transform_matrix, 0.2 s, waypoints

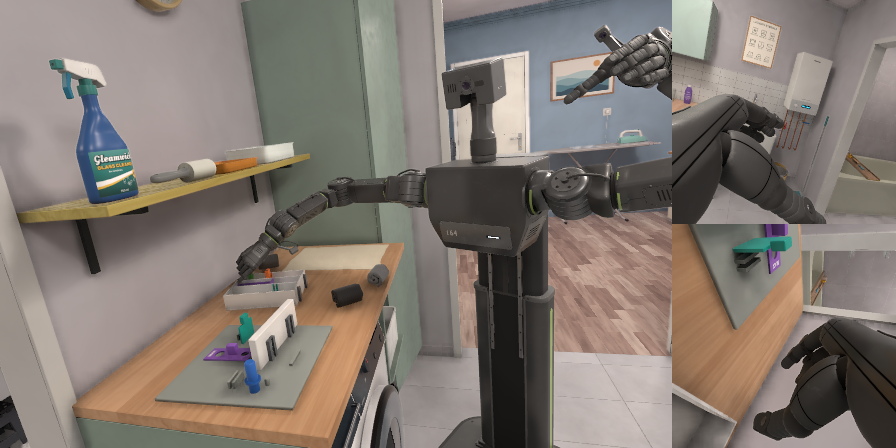R 504 -557 126, 28 -65 -71, 89 46 -7, 32, tips 12 9 105, 12 70 106, 6 37 62, -8 34 56, -18 33 50. L 412 329 543, 74 -54 -41, -67 -66 -34, 81, tips 13 10 103, 18 -89 104, 3 -89 105, -11 -90 102, -24 -88 86. Base. Camera 1039 483 521, -65 -72 -23, -72 69 -12
right matrix: -0.365 0.888 0.280 0.504 0.610 0.455 -0.649 -0.557 -0.704 -0.066 -0.708 0.126; gripper: 0.032; thumb: 0.012 0.009 0.105; index: 0.012 0.070 0.106; middle: 0.006 0.037 0.062; ring: -0.008 0.034 0.056; little: -0.018 0.033 0.050
left matrix: 0.084 -0.667 0.740 0.412 -0.523 -0.662 -0.537 0.329 0.848 -0.342 -0.405 0.543; gripper: 0.081; thumb: 0.013 0.010 0.103; index: 0.018 -0.089 0.104; middle: 0.003 -0.089 0.105; ring: -0.011 -0.090 0.102; little: -0.024 -0.088 0.086
base: 0.000 0.000 0.000

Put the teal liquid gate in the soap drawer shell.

right matrix: -0.343 0.882 0.323 0.544 0.588 0.470 -0.658 -0.497 -0.732 -0.036 -0.680 0.125; thumb: 0.012 0.008 0.105; index: 0.012 0.071 0.106; middle: 0.006 0.036 0.062; ring: -0.008 0.033 0.056
left matrix: 0.083 -0.667 0.740 0.412 -0.523 -0.661 -0.538 0.328 0.848 -0.343 -0.404 0.543
